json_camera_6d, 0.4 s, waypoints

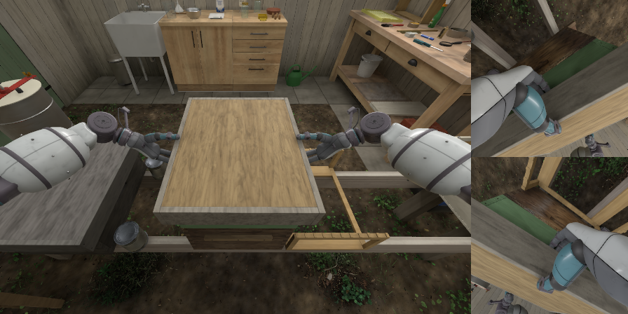R 240 -36 717, -100 0 1, 0 65 76, 83, tips 23 6 153, 30 109 154, 5 109 154. L -221 -38 720, 100 0 -1, -1 -65 -76, 83, tips 21 -5 154, 29 -108 155, 5 -108 154. Base. Head 0 49. Camera 1419, 0 -66 -75
{"right": {"position": [0.240, -0.036, 0.717], "rotation": [0.007, -0.762, 0.648, 0.005, 0.648, 0.762], "gripper": 0.083, "thumb": [0.023, 0.006, 0.153], "index": [0.030, 0.109, 0.154], "middle": [0.005, 0.109, 0.154]}, "left": {"position": [-0.221, -0.038, 0.720], "rotation": [0.006, -0.760, 0.649, -0.007, -0.649, -0.760], "gripper": 0.083, "thumb": [0.021, -0.005, 0.154], "index": [0.029, -0.108, 0.155], "middle": [0.005, -0.108, 0.154]}, "base": [0.000, 0.000, 0.000], "head": [0.000, 0.851]}

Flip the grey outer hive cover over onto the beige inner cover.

{"right": {"position": [0.244, -0.038, 0.715], "rotation": [0.007, -0.762, 0.647, 0.008, 0.647, 0.762], "gripper": 0.093, "thumb": [0.023, 0.000, 0.153], "index": [0.030, 0.116, 0.154], "middle": [0.005, 0.116, 0.154]}, "left": {"position": [-0.225, -0.038, 0.720], "rotation": [0.006, -0.764, 0.645, -0.007, -0.645, -0.764], "gripper": 0.093, "thumb": [0.021, 0.001, 0.153], "index": [0.029, -0.115, 0.155], "middle": [0.005, -0.116, 0.154]}, "base": [0.000, 0.000, 0.000], "head": [-0.001, 0.851]}
